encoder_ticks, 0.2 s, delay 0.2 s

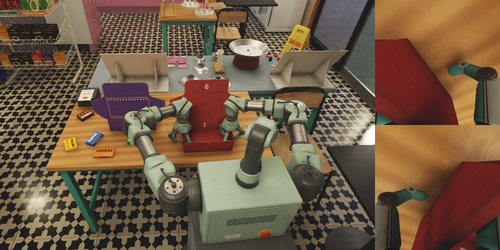R joints 92 24 -102 87 -118 97 126, 541 -114 8, 0 -3 -100, 4 100 -3, 48, tips 0 -31 132, 25 21 133, -25 20 133. L joints 92 27 -103 85 -117 96 116, 555 147 5, 0 3 -100, 5 100 3, 49, tips 0 31 133, 26 -20 133, -27 -19 133. Torso joints 246. Base. Camera -390 232 985, 73 -9 -67, -11 -99 1
3099,2317,887,3042,708,3148,3486,48,0,-31,132,25,21,133,-25,20,133,3099,2350,877,3015,717,3137,3371,49,0,31,133,26,-20,133,-27,-19,133,246,0,0,2048

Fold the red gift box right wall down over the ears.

3099,2359,882,3080,702,3145,3487,48,0,-31,132,32,7,133,-32,8,132,3098,2344,880,3034,710,3140,3399,47,0,31,133,30,-8,131,-30,-8,131,246,0,0,2048
